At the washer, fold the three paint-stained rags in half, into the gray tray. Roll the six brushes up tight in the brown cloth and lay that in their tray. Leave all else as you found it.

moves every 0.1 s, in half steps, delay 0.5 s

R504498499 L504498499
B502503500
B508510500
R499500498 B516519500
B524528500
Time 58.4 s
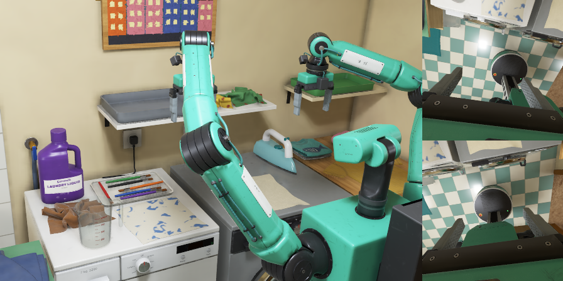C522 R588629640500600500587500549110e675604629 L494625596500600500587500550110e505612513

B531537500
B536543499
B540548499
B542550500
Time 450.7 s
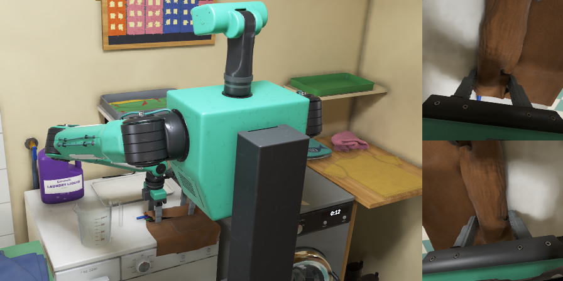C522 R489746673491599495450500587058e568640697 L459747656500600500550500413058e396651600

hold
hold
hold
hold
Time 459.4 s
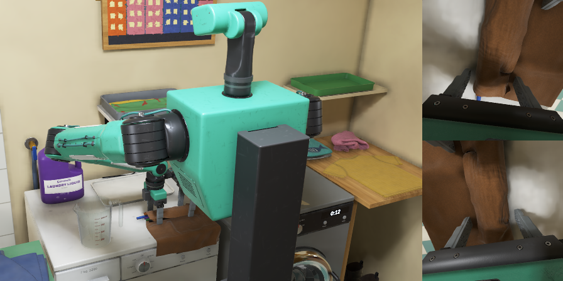C522 R487746672491599494450500587079e567641697 L459747656500600500550500413080e396651600

R501498497500500500500 L499498498500500500497
R501498497500500500497
L501498497500500500497
R501498497500500500497
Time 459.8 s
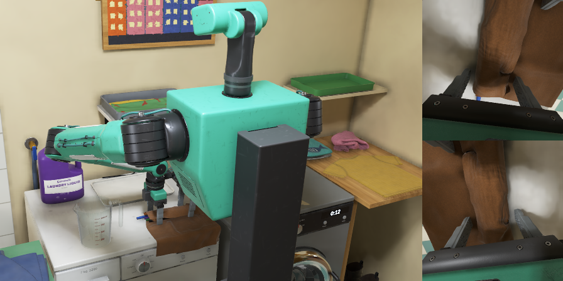C522 R487746672491599495450500587079e567640697 L459747656500600500550500413080e396651600

L501498497500500500497
R500498500500500500497
L499498498500500500497
R499498498500500500497
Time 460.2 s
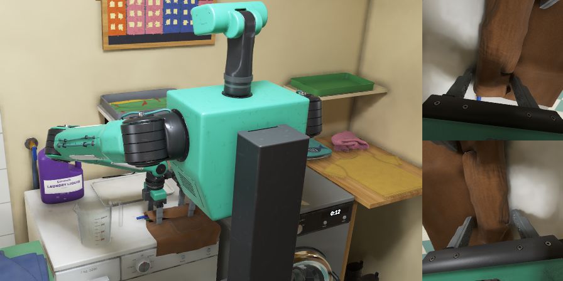C522 R487746672491599495450500587072e567640697 L459747656500600500550500413071e396651600

L499498498500500500497
R501498497500500500497
L501498497500500500497
R501500497500500500497
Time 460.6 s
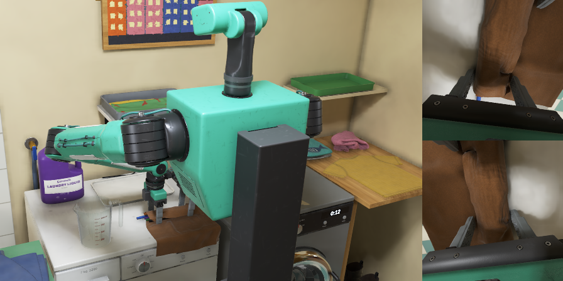C522 R487746672491599495450500587066e567640697 L459747656500600500550500413065e396651600

L501498497500500500497
R501498497500500500497
L501498497500500500497
R501498497500500500497
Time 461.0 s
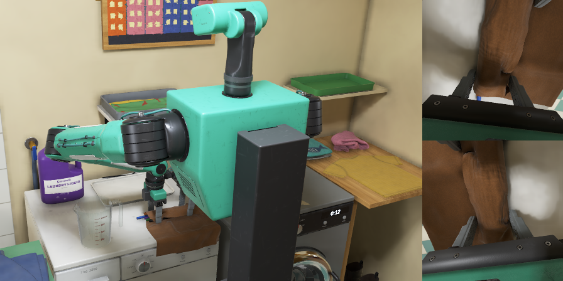C522 R487746672491599495450500587060e567640697 L459747656500600500550500413059e396651600

L502500499500500500497
R499498498500500500497
L499498498
hold
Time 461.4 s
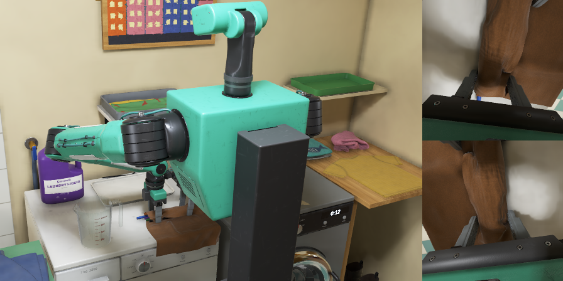C522 R487746672491599495450500587055e567640697 L459747656500600500550500413053e396651600

hold
hold
R502500499500500500496
R502500499502500499509
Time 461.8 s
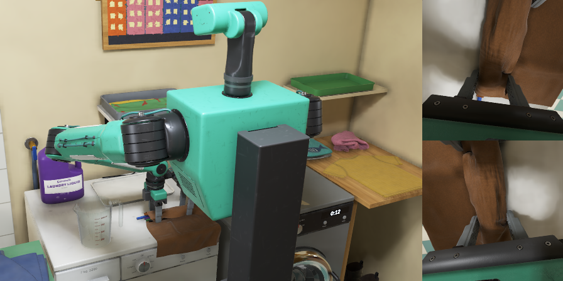C522 R487746672491599494450500587050e567640697 L459747656500600500550499413051e396652600

R503500497502500499497
R501498497
R497498499 L499498503
R495498504 L496498506
R492498509 L493498511
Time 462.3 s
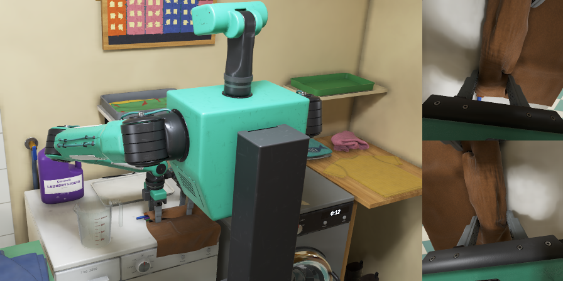C522 R487746672491599494450500587049e567640697 L459747656501600500550499413051e396652600

R489498512498498501496 L488498516
R487498517500498500509 L485498519
R485498519500498500500 L484498522
R485498519500498500509 L484498522e505494509
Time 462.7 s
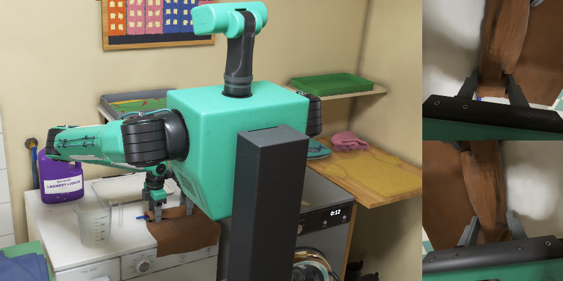C522 R487746672491599495451500587049e567640697 L459747656500600500550499413051e396652600

R485500519 L484496522
R483498520 L484496522
R483498520 L486498521
R487500517 L487498519
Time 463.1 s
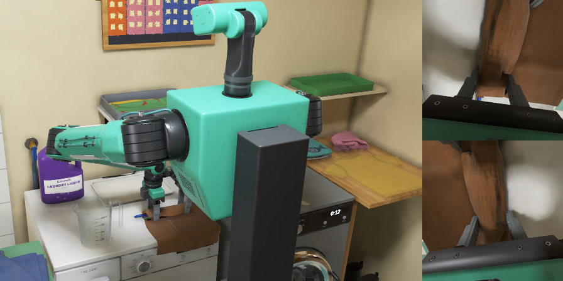C522 R485746676491599495451500587049e566641696 L456747659501600499550499413051e397651601

R489500512 L488498516503500501500
R492498509 L493498511
R496498506 L497498505
hold
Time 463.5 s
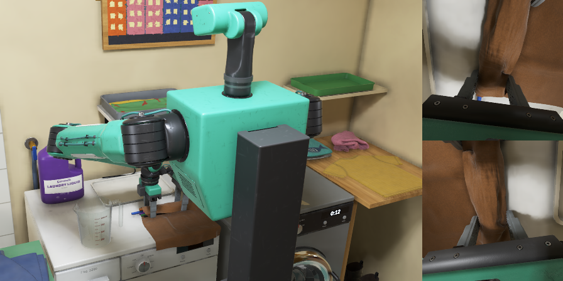C522 R481746680491599495450500587050e564641696 L453747664500600499550499413051e397650602

L498498501500500500500
L499498498
hold
hold
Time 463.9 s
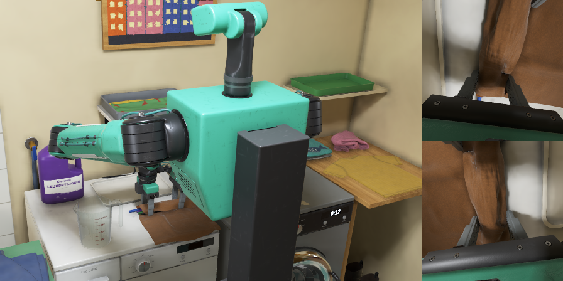C522 R479746684491599495450500587050e562641696 L450747668500600500550500413051e398650603

hold
hold
hold
hold
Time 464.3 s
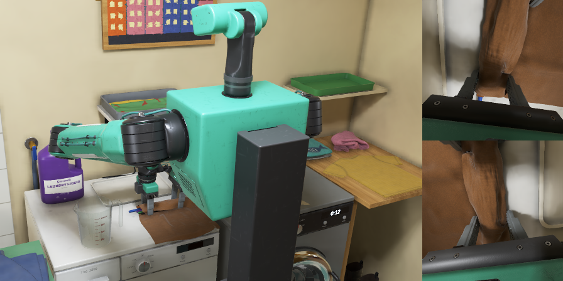C522 R478746685491599495450499587050e562641696 L450747668500600500550500413051e398650603

R503500495
hold
R501498497500500500500
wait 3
R501498497
hold
hold
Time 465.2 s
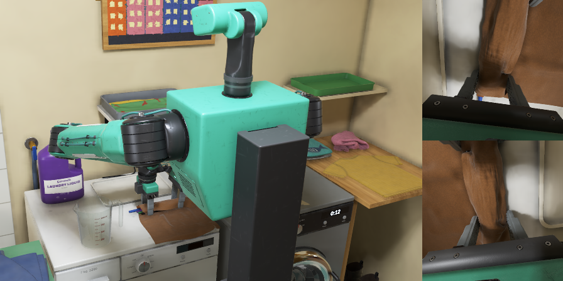C522 R478746685491599496450499587050e562641696 L450747668500600500550500413051e398650603

hold
R501498497500500500518 L500498500500500500517
hold
L501498497
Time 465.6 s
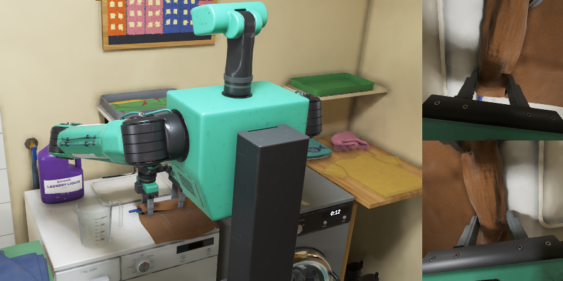C522 R478746685491599495450499587050e562641696 L450747668500600500550500413051e398650603

hold
R501498497500500500504 L501498497500500500504
hold
R503498495 L501496497
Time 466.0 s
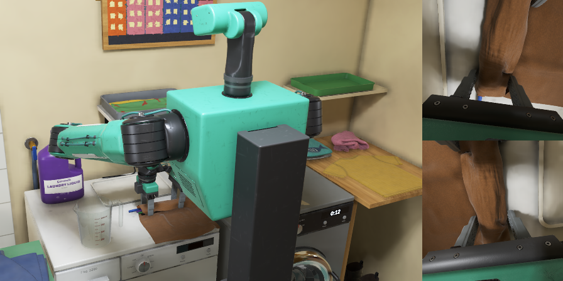C522 R478746685491599495450499587066e562641696 L450747668500600500550500413067e398650603

R503492495 L499492498
R501486496 L499484498
R499476498 L501476497
R501468497 L501470497
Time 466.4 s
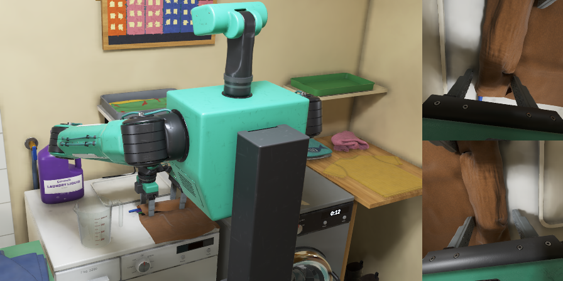C522 R478746685491599495450499587072e562641696 L450747668500600500550500413072e398650603

R501464497 L501466497
R499466498 L501466497
R499476498 L499474498
R502484499 L499484498
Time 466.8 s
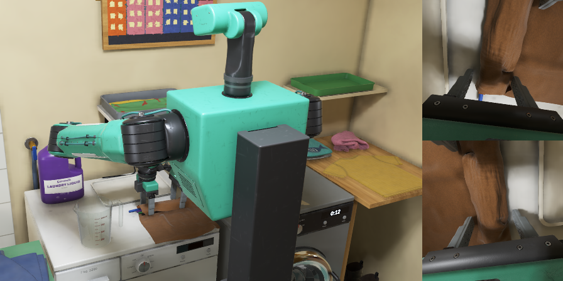C522 R479744684491599495450499587072e562641696 L450745668500600500550500413072e398650603

L499492498
hold
hold
L494498496500500500494
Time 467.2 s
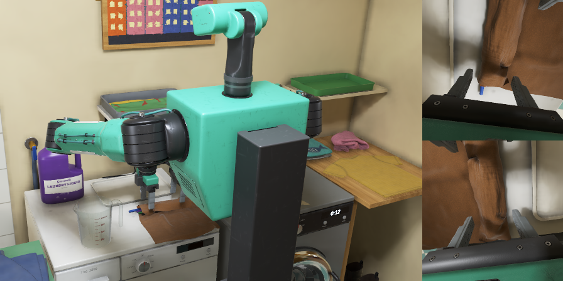C522 R478737684491599495450499587072e564637697 L450738668500600500550500413072e396646602

L487498492500500500477
L475500487
L465502484500500500477
L456502481e478492478
L452502480501500502483
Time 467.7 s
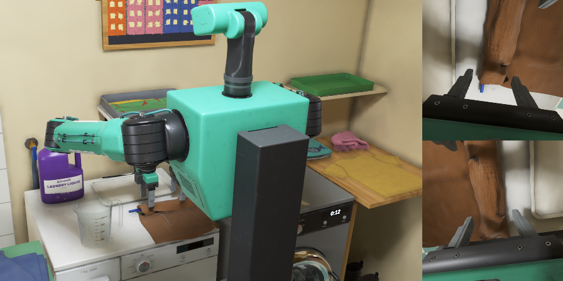C522 R479736684491599495450499587072e565636697 L450737668500600500550500413072e396645602

L452504480
L458510480500500500497
L465514482
L472518486
